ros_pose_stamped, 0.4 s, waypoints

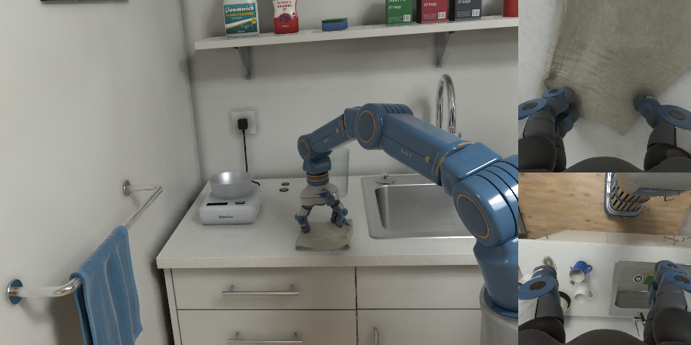R 357 -221 1279, 0 0 -100, 0 100 0, 115, tips 0 -72 116, 15 70 117, -15 70 117. L 574 476 934, 2 -4 -100, -44 90 -4, 69, tips 0 47 116, 15 -45 118, -15 -45 118. Camera -790 423 1514, 94 15 -30, 13 -99 -8
right_pose: {position: {x: 0.3569, y: -0.2210, z: 1.2786}, orientation: {x: 0.000, y: -1.000, z: 0.000, w: 0.000}}
right_gripper: {position: 0.1146}
right_thumb: {thumb_x: 0.0000, thumb_y: -0.0716, thumb_z: 0.1158}
right_index: {index_x: 0.0153, index_y: 0.0705, index_z: 0.1174}
right_middle: {middle_x: -0.0153, middle_y: 0.0705, middle_z: 0.1174}
left_pose: {position: {x: 0.5738, y: 0.4765, z: 0.9342}, orientation: {x: -0.228, y: 0.974, z: -0.019, w: 0.005}}
left_gripper: {position: 0.0688}
left_thumb: {thumb_x: 0.0000, thumb_y: 0.0466, thumb_z: 0.1155}
left_index: {index_x: 0.0153, index_y: -0.0448, index_z: 0.1177}
left_middle: {middle_x: -0.0150, middle_y: -0.0449, middle_z: 0.1175}

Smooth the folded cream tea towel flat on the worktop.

right_pose: {position: {x: 0.3572, y: -0.2206, z: 1.2786}, orientation: {x: 0.000, y: -1.000, z: 0.000, w: 0.000}}
left_pose: {position: {x: 0.5768, y: 0.4682, z: 0.9319}, orientation: {x: -0.228, y: 0.974, z: -0.019, w: 0.005}}
left_gripper: {position: 0.0868}
left_thumb: {thumb_x: 0.0000, thumb_y: 0.0605, thumb_z: 0.1150}
left_index: {index_x: 0.0153, index_y: -0.0536, index_z: 0.1177}
left_middle: {middle_x: -0.0150, middle_y: -0.0537, middle_z: 0.1176}
